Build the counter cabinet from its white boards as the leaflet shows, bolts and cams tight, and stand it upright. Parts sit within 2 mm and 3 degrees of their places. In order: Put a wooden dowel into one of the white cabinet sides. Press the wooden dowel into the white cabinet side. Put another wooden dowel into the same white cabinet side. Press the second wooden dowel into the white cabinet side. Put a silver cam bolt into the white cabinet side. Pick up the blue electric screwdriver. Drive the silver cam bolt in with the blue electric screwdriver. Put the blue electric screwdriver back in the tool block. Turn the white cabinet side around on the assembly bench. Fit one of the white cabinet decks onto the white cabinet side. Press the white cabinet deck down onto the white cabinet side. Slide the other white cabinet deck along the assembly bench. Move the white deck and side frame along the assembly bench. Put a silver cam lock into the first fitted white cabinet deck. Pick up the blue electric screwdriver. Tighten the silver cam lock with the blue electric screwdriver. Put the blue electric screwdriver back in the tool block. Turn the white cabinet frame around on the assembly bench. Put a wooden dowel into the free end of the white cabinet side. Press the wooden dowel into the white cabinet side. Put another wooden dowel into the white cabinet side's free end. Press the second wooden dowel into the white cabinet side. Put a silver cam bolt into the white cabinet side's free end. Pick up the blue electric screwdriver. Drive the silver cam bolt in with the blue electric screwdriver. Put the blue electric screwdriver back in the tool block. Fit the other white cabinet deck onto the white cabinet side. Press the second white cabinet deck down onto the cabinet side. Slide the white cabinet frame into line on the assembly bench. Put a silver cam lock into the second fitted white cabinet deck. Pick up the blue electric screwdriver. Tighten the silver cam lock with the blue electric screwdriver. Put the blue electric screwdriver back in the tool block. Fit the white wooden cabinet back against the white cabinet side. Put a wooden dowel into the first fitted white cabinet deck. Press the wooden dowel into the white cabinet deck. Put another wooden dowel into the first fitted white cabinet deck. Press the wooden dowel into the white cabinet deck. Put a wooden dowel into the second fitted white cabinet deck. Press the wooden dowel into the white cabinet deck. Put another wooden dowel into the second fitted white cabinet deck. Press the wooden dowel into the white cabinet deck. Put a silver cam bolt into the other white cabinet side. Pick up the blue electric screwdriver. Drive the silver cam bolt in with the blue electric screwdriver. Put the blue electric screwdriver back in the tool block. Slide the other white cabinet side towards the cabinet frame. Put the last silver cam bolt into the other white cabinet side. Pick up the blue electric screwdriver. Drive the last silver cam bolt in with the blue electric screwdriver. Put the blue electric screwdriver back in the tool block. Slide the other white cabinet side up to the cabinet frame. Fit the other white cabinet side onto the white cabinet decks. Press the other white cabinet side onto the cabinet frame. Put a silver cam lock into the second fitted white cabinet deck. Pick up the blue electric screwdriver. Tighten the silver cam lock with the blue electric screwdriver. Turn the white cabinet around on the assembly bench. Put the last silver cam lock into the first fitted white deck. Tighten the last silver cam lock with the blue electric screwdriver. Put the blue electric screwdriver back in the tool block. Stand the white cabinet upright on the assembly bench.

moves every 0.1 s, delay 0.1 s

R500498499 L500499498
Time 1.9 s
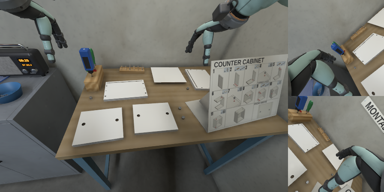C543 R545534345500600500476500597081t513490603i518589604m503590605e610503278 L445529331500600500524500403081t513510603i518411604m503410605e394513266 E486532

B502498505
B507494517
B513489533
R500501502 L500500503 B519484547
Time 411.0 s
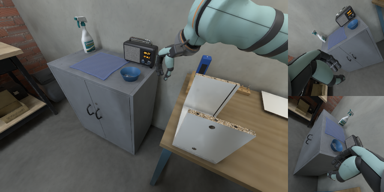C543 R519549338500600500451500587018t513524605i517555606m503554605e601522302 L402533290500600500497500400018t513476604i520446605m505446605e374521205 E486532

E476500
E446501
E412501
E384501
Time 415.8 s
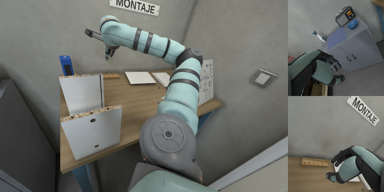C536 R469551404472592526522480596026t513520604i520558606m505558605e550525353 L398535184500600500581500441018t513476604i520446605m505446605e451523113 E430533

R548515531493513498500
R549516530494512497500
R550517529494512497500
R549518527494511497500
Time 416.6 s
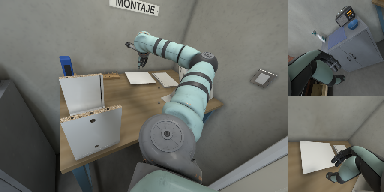C536 R512568429487598513554495584026t513520604i520558606m505558605e557526349 L397535184500600500581500441018t513476604i520446605m505446605e451523113 E430533

R549525520496509495500e497506504
R548527518496509495500
R547530517496509495500
R544535515496508495500
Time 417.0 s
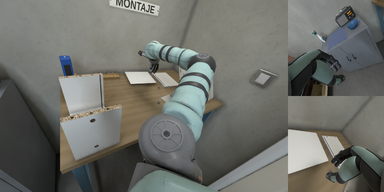C536 R534581438496600507564497576026t513520604i520558606m505558605e555528351 L397535184500600500581500441018t513476604i520446605m505446605e451523113 E430533

R540538513497507496500
R528534509498505497500
R516528504499503497500
R507516501
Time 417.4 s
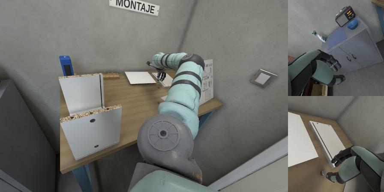C536 R549596443502600503571497570026t513520604i520558606m505558605e547531355 L397535184500600500581500441018t513476604i520446605m505446605e451523113 E430533

hold
hold
hold
hold
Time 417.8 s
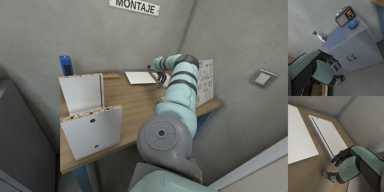C536 R550599443503600503571496570026t513520604i520558606m505558605e547531356 L397535184500600500581500441018t513476604i520446605m505446605e451523113 E430533

R500499499
R500503498
R499510497500499500500
R499513497
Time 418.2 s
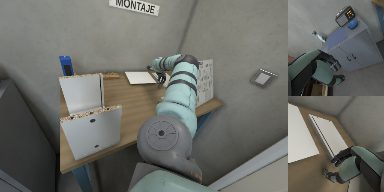C536 R550602443503600503571496570026t513520604i520558606m505558605e546532356 L397535184500600500581500441018t513476604i520446605m505446605e451523113 E430533

R499512498
R500509499
R501505499
R500502499
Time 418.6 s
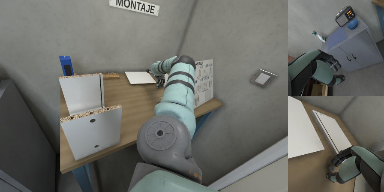C536 R550607442503600503571496571026t513520604i520558606m505558605e544533357 L397535184500600500581500441018t513476604i520446605m505446605e451523113 E430533

hold
hold
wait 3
R501497498
hold
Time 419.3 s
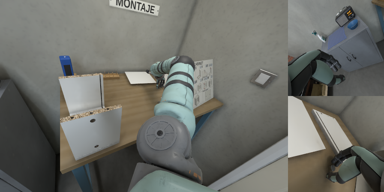C536 R549607442503600503571496571026t513520604i520558606m505558605e544533357 L397535184500600500581500441018t513476604i520446605m505446605e451523113 E430533

hold
hold
Rt500505500i500494500m500495500
hold
Rt500505500i500494500m500495500
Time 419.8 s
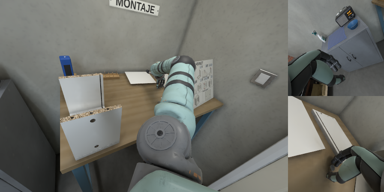C536 R549607442503600503571496571019t513523604i520554606m505555605e544533357 L397535184500600500581500441018t513476604i520446605m505446605e451523113 E430533

Rt500504500i500494500m500495500
Rt500504500i500494500m500495500
Rt500504500i500494500m500495500
Rt500504500i500493499m500495500
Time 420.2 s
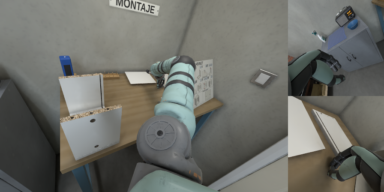C536 R549607442503600503571496571010t513527605i520548606m505550605e544533357 L397535184500600500581500441018t513476604i520446605m505446605e451523113 E430533

Rt500499500i500498499m500495500
Rt500504499i499497499m500499499
Rt501507498i499497499m500499499
hold
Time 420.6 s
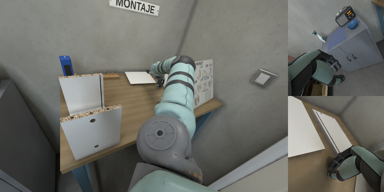C536 R549607442503600503571496571008t513527605i520547606m506548605e544533357 L397535184500600500581500441018t513476604i520446605m505446605e451523113 E430533

Rt501508498i499496499m500497499
hold
hold
hold
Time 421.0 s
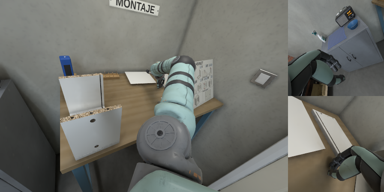C536 R549607442503600503571496571007t513528605i520547606m506548606e544533357 L397535184500600500581500441018t513476604i520446605m505446605e451523113 E430533

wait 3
R501494499
R501490499
R500486499
R500484499
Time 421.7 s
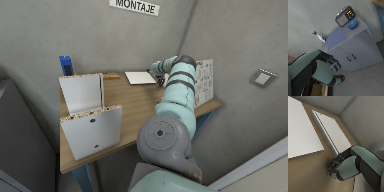C536 R549605442503600503571496571008t513528605i520547606m506548606e546532356 L397535184500600500581500441018t513476604i520446605m505446605e451523113 E430533

R501489498
hold
R501498499
hold
